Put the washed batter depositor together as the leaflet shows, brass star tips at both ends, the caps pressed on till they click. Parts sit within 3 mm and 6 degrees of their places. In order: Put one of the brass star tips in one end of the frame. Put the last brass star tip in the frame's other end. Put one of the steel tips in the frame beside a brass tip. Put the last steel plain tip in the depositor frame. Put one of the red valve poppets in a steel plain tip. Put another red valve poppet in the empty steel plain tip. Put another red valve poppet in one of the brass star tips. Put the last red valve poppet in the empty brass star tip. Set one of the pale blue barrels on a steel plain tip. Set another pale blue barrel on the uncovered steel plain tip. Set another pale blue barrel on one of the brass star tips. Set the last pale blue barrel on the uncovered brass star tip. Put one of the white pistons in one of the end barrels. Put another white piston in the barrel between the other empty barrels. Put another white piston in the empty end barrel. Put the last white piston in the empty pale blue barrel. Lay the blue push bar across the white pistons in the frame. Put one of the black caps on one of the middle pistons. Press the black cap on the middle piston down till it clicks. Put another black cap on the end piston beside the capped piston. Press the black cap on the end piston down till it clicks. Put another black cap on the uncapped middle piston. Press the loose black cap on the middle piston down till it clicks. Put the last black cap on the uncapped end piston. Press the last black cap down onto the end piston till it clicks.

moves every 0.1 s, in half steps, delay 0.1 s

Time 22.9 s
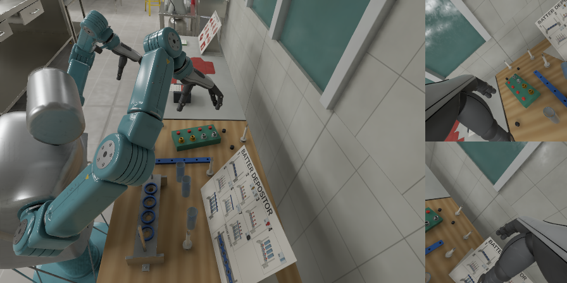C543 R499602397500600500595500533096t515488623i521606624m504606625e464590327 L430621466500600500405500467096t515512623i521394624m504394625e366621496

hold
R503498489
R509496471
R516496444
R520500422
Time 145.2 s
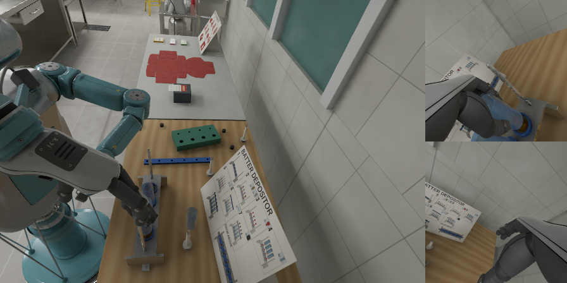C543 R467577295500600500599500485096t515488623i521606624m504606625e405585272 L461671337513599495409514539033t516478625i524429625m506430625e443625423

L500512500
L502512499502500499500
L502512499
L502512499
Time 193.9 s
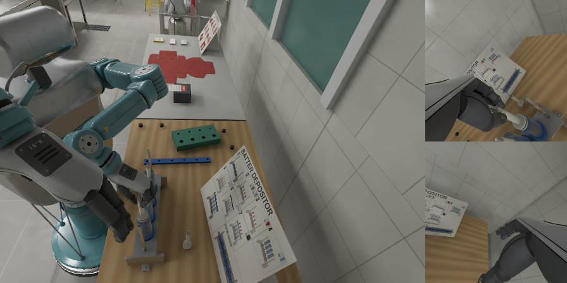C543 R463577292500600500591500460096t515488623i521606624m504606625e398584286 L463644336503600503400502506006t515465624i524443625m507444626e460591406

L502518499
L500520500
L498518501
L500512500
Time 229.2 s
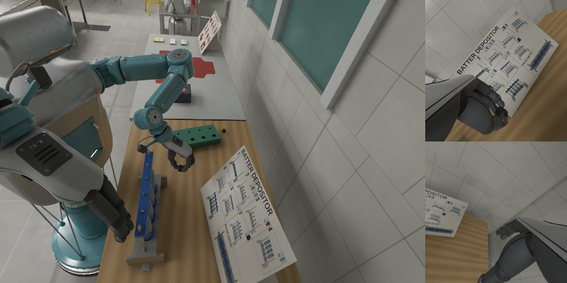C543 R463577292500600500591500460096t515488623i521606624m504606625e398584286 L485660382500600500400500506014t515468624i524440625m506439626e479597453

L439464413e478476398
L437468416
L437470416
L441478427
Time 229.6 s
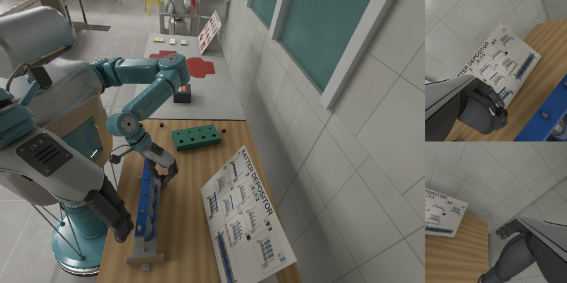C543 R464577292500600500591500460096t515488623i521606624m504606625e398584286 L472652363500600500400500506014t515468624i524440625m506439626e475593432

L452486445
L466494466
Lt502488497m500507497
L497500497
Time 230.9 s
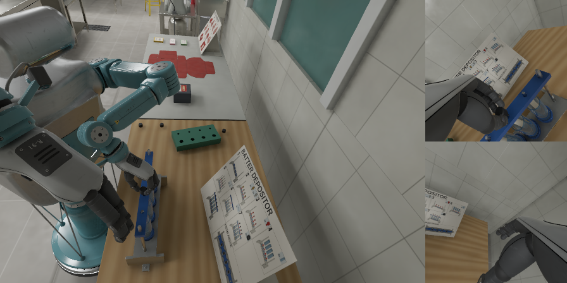C543 R463577292500600500591500460096t515488623i521606624m504606625e398584286 L461651351500600499400500506014t515469624i524440625m506439626e469593417

L500508500
L500508500
L500508500
L500506500
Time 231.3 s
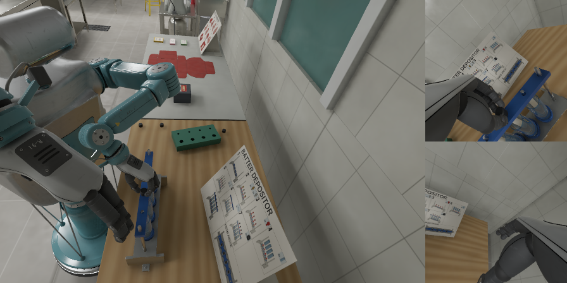C543 R463577292500600500591500460096t515488623i521606624m504606625e398584286 L461653351500600500400500506014t515469624i524440625m506439626e469594417

hold
hold
hold
L500504500
L500506500t501490497i499505498m500505497
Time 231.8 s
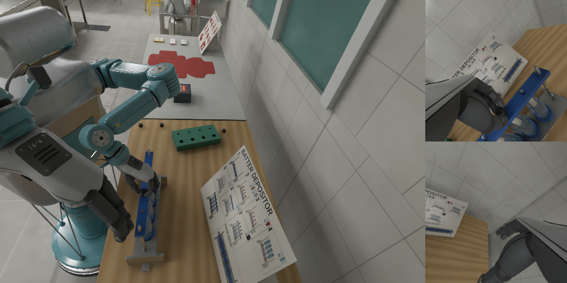C543 R463577292500600500591500460096t515488623i521606624m504606625e398584286 L461653351500600499400500506014t515469624i524440625m506439626e469594417

L500506500502500499500t500497499i500502499m500502499
Lt500501500i500499500m500499500
Lt500501500i500498500m500498500
Lt500501500i500498500m500498500
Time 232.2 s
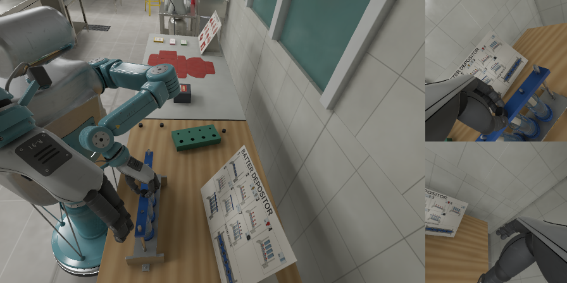C543 R463577292500600500591500460096t515488623i521606624m504606625e398584286 L461654351500600500400500506017t515470625i524439625m506438626e469595417

Lt500502500i500497500m500497500
Lt500505500i500494500m500495500
Lm500496500
Lt500502500
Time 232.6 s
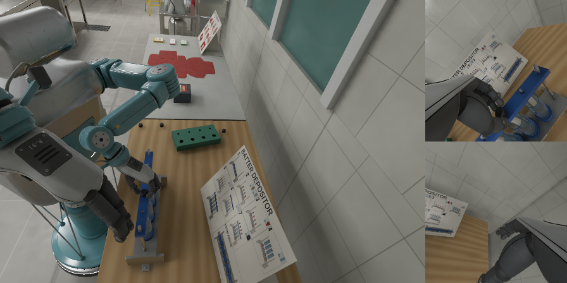C543 R463577292500600500591500460096t515488623i521606624m504606625e398584286 L461654351500600500400500506024t515473625i524435625m506434625e469595417

hold
L500498500e498492501
L502486499
L508474500i499500500
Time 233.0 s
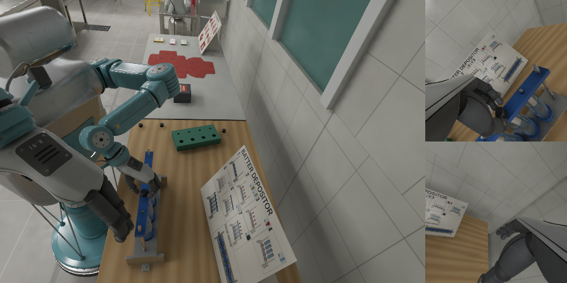C543 R463577292500600500591500460096t515488623i521606624m504606625e398584286 L461654351500600500400500506027t515474625i524432625m506432625e469594417

L523478500
L533490499
L525500499
L510506499
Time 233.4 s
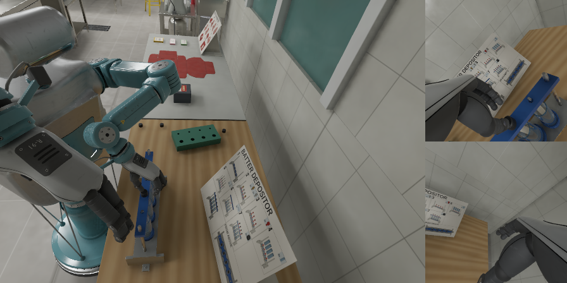C543 R463577292500600500591500460096t515488623i521606624m504606625e398584286 L466650351500600500400500506027t515474625i523432625m506432625e470593419

L502510499
L500512500
L501518502
L501522502
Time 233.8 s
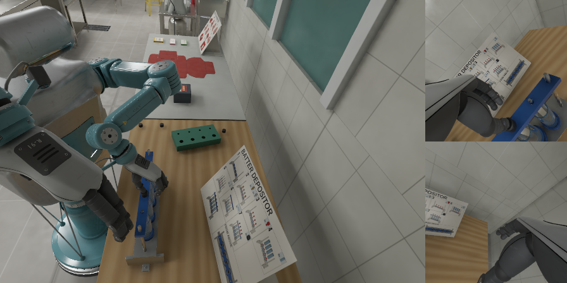C543 R463577292500600500591500460096t515488623i521606624m504606625e398584286 L467651351500600500400500506026t515473624i523432625m506432625e470593419

hold
hold
hold
L504498505t501501501
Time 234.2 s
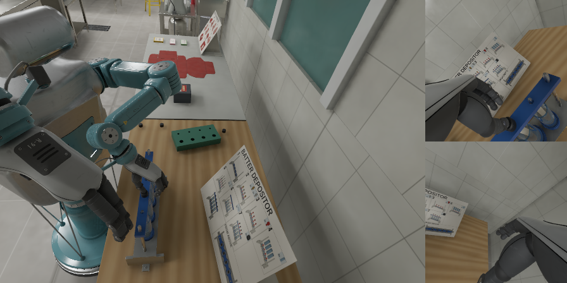C543 R463577292500600500591500460096t515488623i521606624m504606625e398584286 L467651351499600499400499506026t515473624i523432625m506432625e470594419

L510478514t501505501i500497500m500497500
L527468530499502498500e511476540
L543472550499504498500t500503500e520478565
L559486573499506498500e526488588
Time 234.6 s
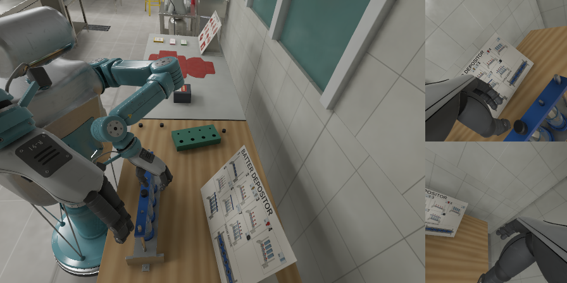C543 R463577292500600500591500460096t515488623i521606624m504606625e398584286 L470647355499600500400499507032t516477625i523430625m506430625e471591423

L571498584500506500500
L576508589500506500500
L574514589500508500500
L572518588502508499500
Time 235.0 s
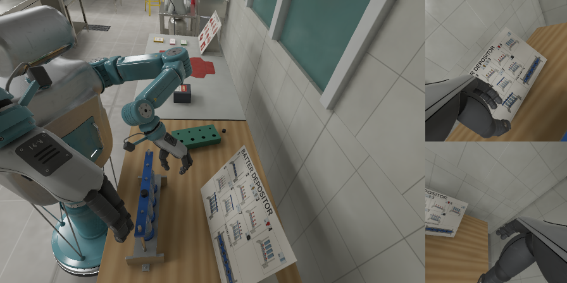C543 R464577292500600500591500460096t515488623i521606624m504606625e398584286 L485647373500600499401500512033t516477625i523429625m506429625e477591444

L570520589502508499500e499518608
L567524592500508500500e490522608
L561528595500508500500e484528606
L558532598500506500500e476530602
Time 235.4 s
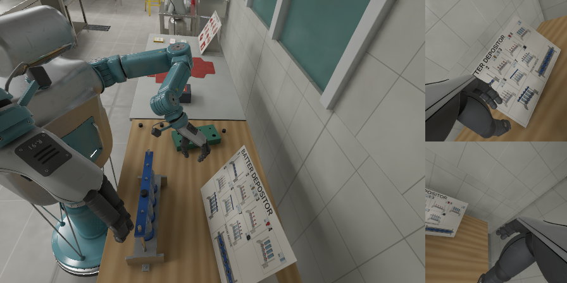C543 R463577292500600500591500460096t515488623i521606624m504606625e398584286 L499651392500600500402500518033t516477625i523429625m506429625e477596467

L554532597500508500500e469530598
L548534599500508500500e463530591
L547536601500508500500e456530589
L543538602500506500500e452530582
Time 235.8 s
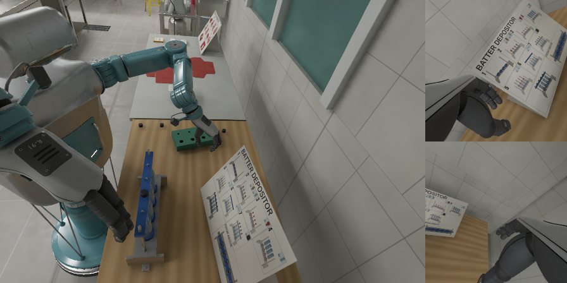C543 R463577292500600500591500460096t515488623i521606624m504606625e398584286 L510659412500600500403500523033t516477625i523429625m506429625e471602488

L539540603500506500500e449526572
L534542603500508500500
L533542603500508500500
L531544604500508500500
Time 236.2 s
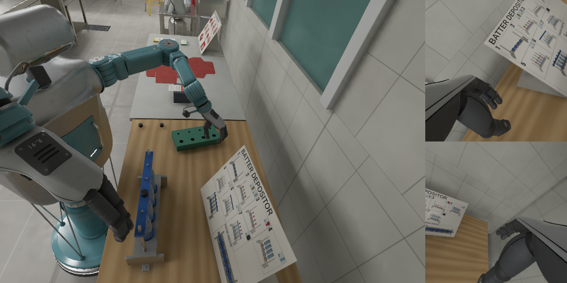C543 R463577292500600500591500460096t515488623i521606624m504606625e398584286 L518667434500600500404500529033t516477625i523429625m506429625e460608503

L528546602499506498500
L526546603499506498500
L524546603500506500500
L526546603502506499500
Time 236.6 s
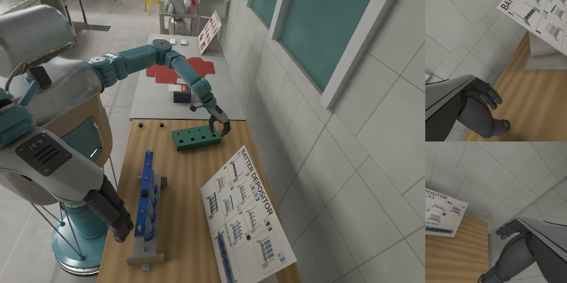C543 R463577292500600500591500460096t515488623i521606624m504606625e398584286 L524676456500600499406500534033t516477625i523429625m506429625e450612512

L528548602502506499500
L530548602500506500500
L530548602500504500500
L531548599500504500500
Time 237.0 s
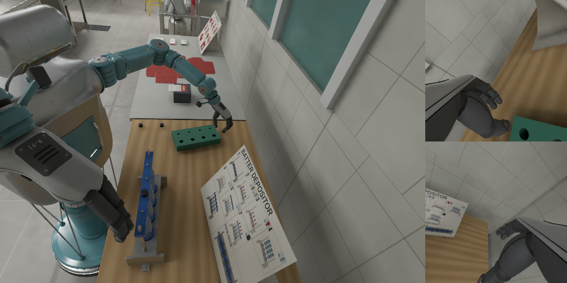C543 R463577292500600500591500460096t515488623i521606624m504606625e398584286 L530687477500600499407500537033t516477625i523429625m506429625e446614515

L534546592
L533540574501504498500
L527530553
L514516527
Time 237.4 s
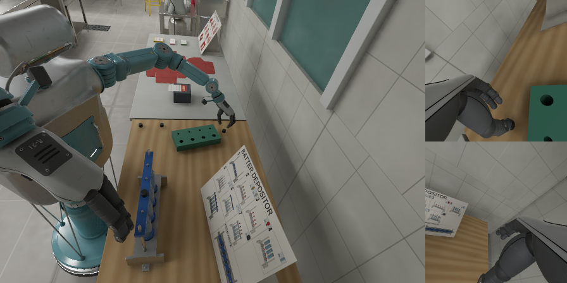C543 R464577292500600500591500460096t515488623i521606624m504606625e398584286 L536696495500600500408500540033t516477625i523429625m506429625e450617513

L505506509
hold
hold
hold
L500526500
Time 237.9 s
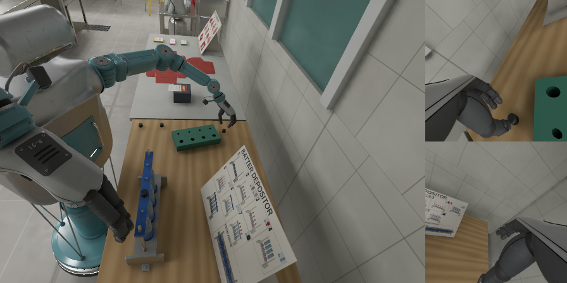C543 R463577292500600500591500460096t515488623i521606624m504606625e398584286 L537697497500600500408500540033t516477625i523429625m506429625e452618511

L498550501
L500550500
L500534500t500495500i500502500m500503500
L500522500t500493500i500505500m500505500
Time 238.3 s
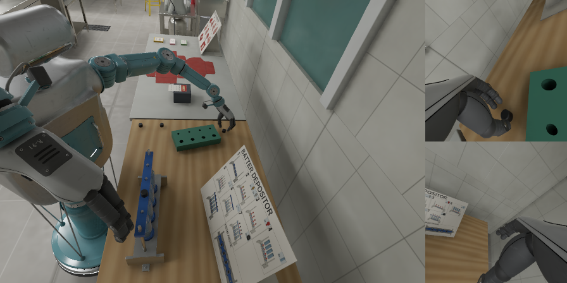C543 R464577292500600500591500460096t515488623i521606624m504606625e398584286 L537704497500600500408500540033t516477625i523429625m506429625e454622509

L500516500m500505500
L500510500t499494500i500505500m500505500
Lt499495500i500505500m500505500
Lt500495500i500505500m500505500
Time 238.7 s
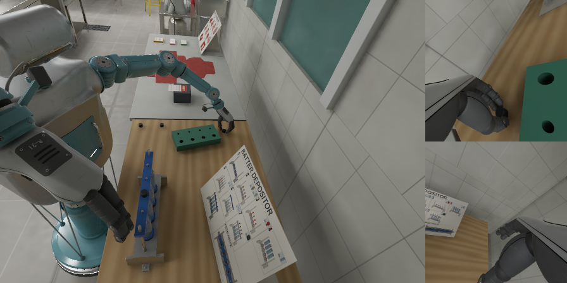C543 R464577292500600500591500460096t515488623i521606624m504606625e398584286 L537708497500600500408500540021t516471625i523434625m506435626e455624507

Lt500499500i500505500m500506500
Lt500496499i500501500m500502499
Lt501491497i500502499m500503498
L500498500t501485495i499504498m500504497
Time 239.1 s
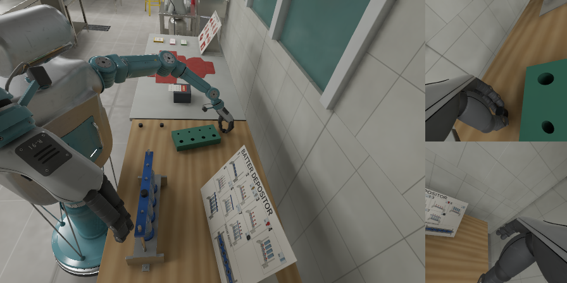C543 R463577292500600500591500460096t515488623i521606624m504606625e398584286 L537708497500600500408500540017t515470625i524438626m506438626e455624508

L500494500t501485495i499506498m500506497
L500488500i499507498m500507497
L500480500
L500472500
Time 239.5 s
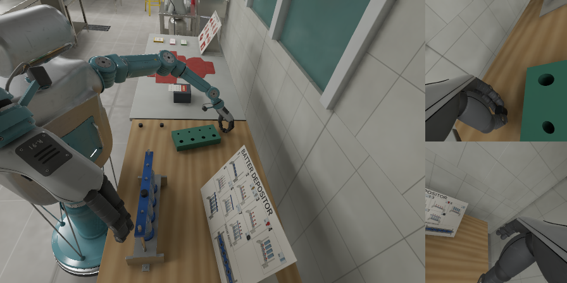C543 R463577292500600500591500460096t515488623i521606624m504606625e398584286 L537707497500600500408500540014t515466624i524437625m507437625e454623508

L500468500
L500478500
hold
hold
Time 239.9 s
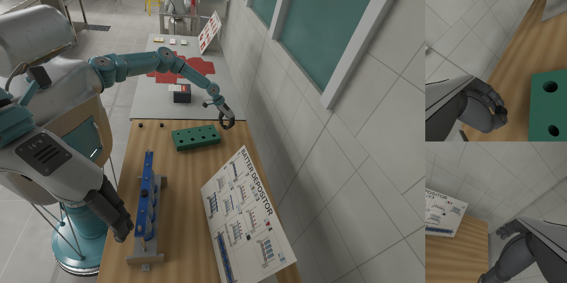C543 R463577292500600500591500460096t515488623i521606624m504606625e398584286 L537701497500600500408500540014t515466624i524438625m507437625e453620510

hold
L495490481
L488478458
L481468433500498500500
